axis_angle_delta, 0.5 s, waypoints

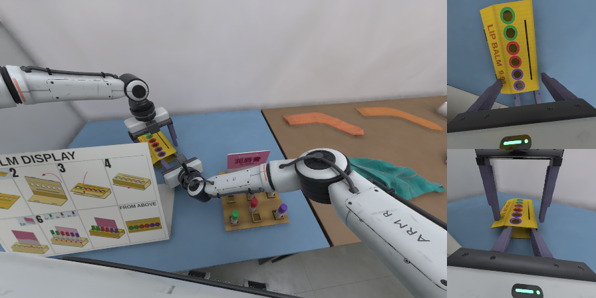R 496 290 21, 61 73 -31, 73 -67 -13, 46. L 508 314 49, 0 1 -100, 74 -68 0, 109. Base. Head 8 48. Camera 145 10 498, 66 9 -74, 14 -99 0

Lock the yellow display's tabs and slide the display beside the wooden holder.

right position: 0.0 -0.2 -1.1; rotation: 0.12 0.98 0.17 3.5; gripper: 4.7
left position: 0.5 -0.3 -2.4; rotation: -0.63 -0.18 -0.76 0.5; gripper: 8.7
base: 0.0 0.0 0.0
head: -0.1 -0.1
